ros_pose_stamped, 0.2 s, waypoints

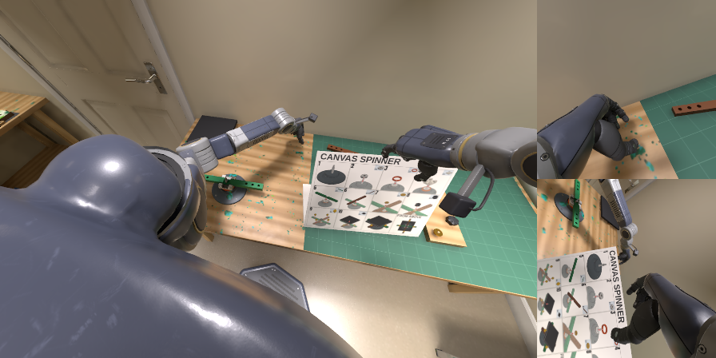R 482 -76 333, 38 -13 -91, 31 95 0, 47, tips 15 5 124, 14 89 125, 6 44 74, -10 40 66, -21 39 59. L 681 253 81, 20 -34 -92, -90 -43 -4, 22, tips 15 -21 124, 15 -72 125, 7 -43 74, -10 -40 66, -21 -39 60. Base. Head 34 57. Camera 90 43 676, 45 30 -84, 56 -83 0
right_pose: {position: {x: 0.4820, y: -0.0762, z: 0.3333}, orientation: {x: 0.155, y: 0.966, z: -0.035, w: 0.204}}
right_gripper: {position: 0.0466}
right_thumb: {thumb_x: 0.0147, thumb_y: 0.0046, thumb_z: 0.1244}
right_index: {index_x: 0.0145, index_y: 0.0890, index_z: 0.1253}
right_middle: {middle_x: 0.0061, middle_y: 0.0435, middle_z: 0.0741}
right_ring: {ring_x: -0.0099, ring_y: 0.0401, ring_z: 0.0657}
right_little: {little_x: -0.0210, little_y: 0.0389, little_z: 0.0595}
left_pose: {position: {x: 0.6807, y: 0.2533, z: 0.0808}, orientation: {x: 0.826, y: -0.526, z: 0.180, w: 0.093}}
left_gripper: {position: 0.0217}
left_thumb: {thumb_x: 0.0154, thumb_y: -0.0212, thumb_z: 0.1242}
left_index: {index_x: 0.0149, index_y: -0.0725, index_z: 0.1254}
left_middle: {middle_x: 0.0067, middle_y: -0.0433, middle_z: 0.0736}
left_ring: {ring_x: -0.0100, ring_y: -0.0402, ring_z: 0.0658}
left_little: {little_x: -0.0211, little_y: -0.0392, little_z: 0.0596}
base: {forward: 0.0000, left: 0.0000, turn_left: 0.000}
head: {pan: 0.596, tilt: 1.000}

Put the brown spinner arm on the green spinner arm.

right_pose: {position: {x: 0.4822, y: -0.0784, z: 0.3329}, orientation: {x: 0.155, y: 0.966, z: -0.033, w: 0.204}}
right_gripper: {position: 0.0468}
right_thumb: {thumb_x: 0.0147, thumb_y: 0.0049, thumb_z: 0.1244}
right_index: {index_x: 0.0145, index_y: 0.0883, index_z: 0.1253}
right_middle: {middle_x: 0.0061, middle_y: 0.0436, middle_z: 0.0738}
right_ring: {ring_x: -0.0100, ring_y: 0.0401, ring_z: 0.0652}
right_little: {little_x: -0.0209, little_y: 0.0390, little_z: 0.0586}
left_pose: {position: {x: 0.6810, y: 0.2515, z: 0.0809}, orientation: {x: 0.827, y: -0.526, z: 0.179, w: 0.091}}
left_thumb: {thumb_x: 0.0155, thumb_y: -0.0212, thumb_z: 0.1242}
left_index: {index_x: 0.0149, index_y: -0.0727, index_z: 0.1253}
left_middle: {middle_x: 0.0066, middle_y: -0.0434, middle_z: 0.0737}
left_ring: {ring_x: -0.0101, ring_y: -0.0398, ring_z: 0.0650}
left_little: {little_x: -0.0212, little_y: -0.0391, little_z: 0.0594}
base: {forward: 0.0292, left: -0.0125, turn_left: -0.103}
